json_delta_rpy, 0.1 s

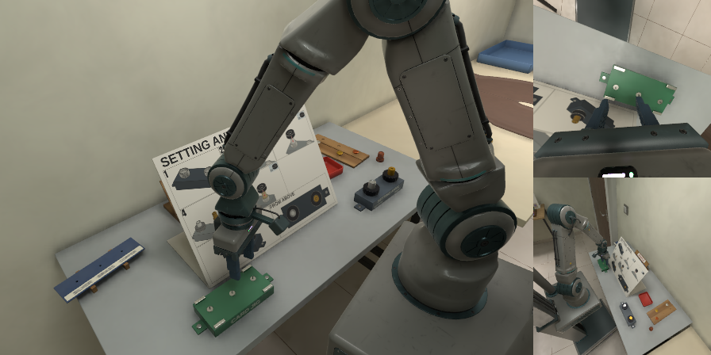R 387 183 79, 0 1 -100, -23 97 1, 49. Base. Camera 38 530 647, 51 -63 -59, -79 -61 -2

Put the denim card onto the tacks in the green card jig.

{"arm": {"position": {"x": 8.7, "y": 15.0, "z": 3.2}, "rotation": {"roll": 0.0, "pitch": 0.0, "yaw": 4.1}, "grip": 0.65}}
